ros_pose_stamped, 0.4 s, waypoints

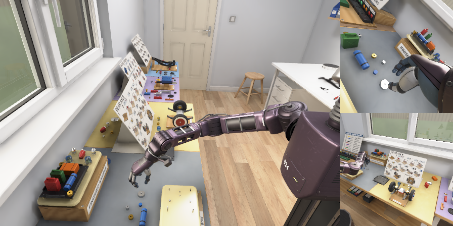R 612 -91 75, -2 6 -100, 92 39 1, 26, tips 12 20 105, 20 58 105, 5 59 105, -8 34 56, -18 33 50. Base. Camera 491 466 734, 2 -86 -50, -100 -5 3
pose: {position: {x: 0.6122, y: -0.0914, z: 0.0747}, orientation: {x: -0.552, y: -0.833, z: -0.021, w: 0.024}}
gripper: {position: 0.0256}
thumb: {thumb_x: 0.0121, thumb_y: 0.0201, thumb_z: 0.1046}
index: {index_x: 0.0197, index_y: 0.0582, index_z: 0.1052}
middle: {middle_x: 0.0053, middle_y: 0.0585, middle_z: 0.1050}
ring: {ring_x: -0.0083, ring_y: 0.0342, ring_z: 0.0557}
little: {little_x: -0.0182, little_y: 0.0331, little_z: 0.0501}
base: {forward: 0.0000, left: 0.0000, turn_left: 0.000}

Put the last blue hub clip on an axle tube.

pose: {position: {x: 0.6216, y: -0.0679, z: 0.0660}, orientation: {x: -0.535, y: -0.845, z: 0.000, w: 0.002}}
gripper: {position: 0.0252}
thumb: {thumb_x: 0.0122, thumb_y: 0.0201, thumb_z: 0.1045}
middle: {middle_x: 0.0053, middle_y: 0.0586, middle_z: 0.1049}
ring: {ring_x: -0.0084, ring_y: 0.0336, ring_z: 0.0556}
little: {little_x: -0.0180, little_y: 0.0331, little_z: 0.0501}
base: {forward: 0.0000, left: -0.0001, turn_left: 0.000}
